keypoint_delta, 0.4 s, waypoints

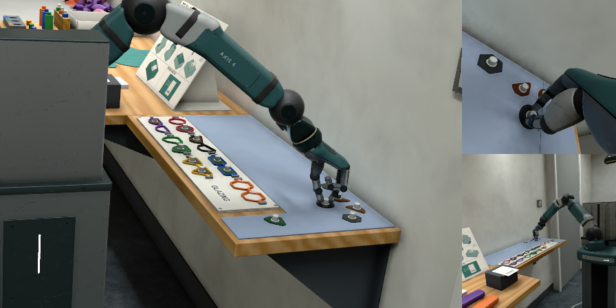R 284 632 1593, 4 100 0, 100 -4 8, 2, tips 15 33 125, 16 57 126, 7 43 73. Base. Camera 653, 4 33 94, 99 -11 0

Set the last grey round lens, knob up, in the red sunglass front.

R500491501504500500495501499t501510497i501490497m500500495 B500500500
